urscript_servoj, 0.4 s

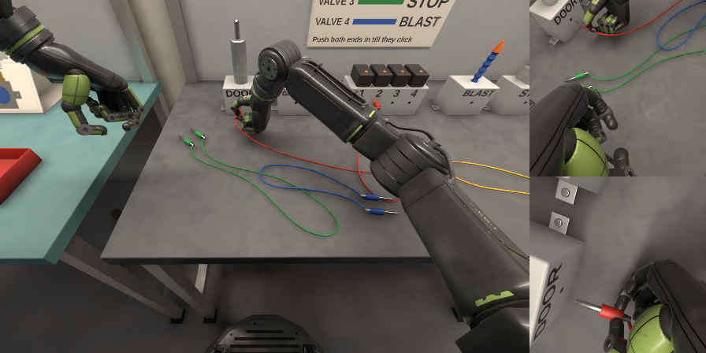R joints 78 7 -60 67 66 -83 159, 616 79 41, 35 82 -45, -1 -48 -88, 1, tips 17 35 106, 19 58 108, 6 45 63, -10 43 55, -22 43 50. L joints 98 62 -67 99 114 -99 19, 397 253 155, -46 -10 -88, -76 55 34, 12, tips 17 -27 106, 18 -66 108, 6 -43 74, -10 -40 66, -22 -39 60. Torso joints 305. Base. Head 0 49. Camera 101 2 391, 65 0 -76, 0 -100 0
servoj([1.3534, 0.1164, -1.0446, 1.1757, 1.1601, -1.4473, 2.7753]) # right
rq_move(251) # right
set_thumb([0.017, 0.035, 0.106]) # right
set_index([0.019, 0.058, 0.108]) # right
set_middle([0.006, 0.045, 0.063]) # right
set_ring([-0.010, 0.043, 0.055]) # right
set_little([-0.022, 0.043, 0.050]) # right
servoj([1.7154, 1.0761, -1.1745, 1.7225, 1.9906, -1.7193, 0.3353]) # left
rq_move(222) # left
set_thumb([0.017, -0.027, 0.106]) # left
set_index([0.018, -0.066, 0.108]) # left
set_middle([0.006, -0.043, 0.074]) # left
set_ring([-0.010, -0.040, 0.066]) # left
set_little([-0.022, -0.039, 0.060]) # left
set_torso([0.305])
set_base([0.000, 0.000, 0.0000])
set_head([-0.0003, 0.8559])

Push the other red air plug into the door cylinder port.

servoj([1.3776, 0.0745, -1.0303, 1.0561, 1.1981, -1.4751, 2.7381]) # right
rq_move(254) # right
set_thumb([0.019, 0.044, 0.102]) # right
set_index([0.020, 0.049, 0.103]) # right
set_middle([0.006, 0.045, 0.062]) # right
set_ring([-0.011, 0.043, 0.055]) # right
set_little([-0.022, 0.042, 0.051]) # right
rq_move(221) # left
set_thumb([0.017, -0.027, 0.107]) # left
set_middle([0.006, -0.043, 0.075]) # left
set_ring([-0.011, -0.040, 0.066]) # left
set_little([-0.021, -0.039, 0.060]) # left
set_base([0.000, 0.000, 0.0006])
set_head([-0.0017, 0.8544])
